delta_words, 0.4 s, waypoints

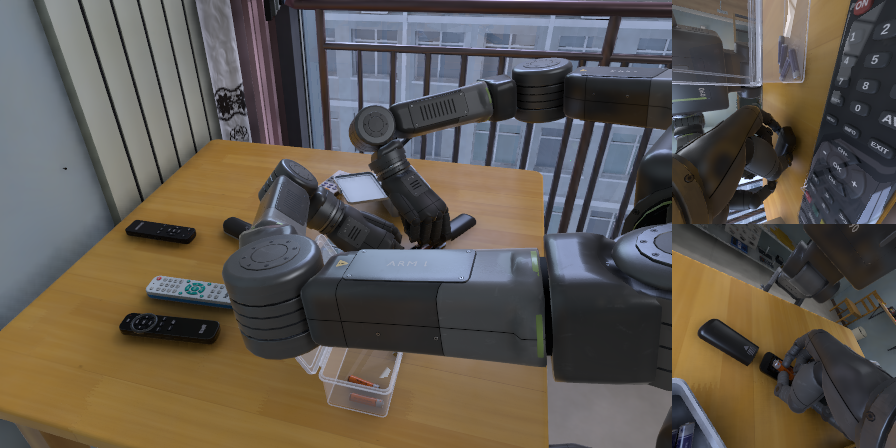R 128 561 722, 3 100 -5, 68 -6 -73, 0, tips 17 35 106, 19 56 108, 7 44 67, -10 41 60, -22 41 55. L 63 562 666, 49 76 43, -66 0 75, 13, tips 13 -33 122, 14 -77 123, 6 -45 63, -10 -43 56, -22 -42 51. Base. Camera 573, -3 58 82, 100 5 0

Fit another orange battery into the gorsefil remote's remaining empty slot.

R down 1 open 2t500498500i500502500m500500500r500500500l500500500 L right 1 down 5 tipaway 0 close 13t507461479i512557471m500500500r500501500l500500500 B500500500
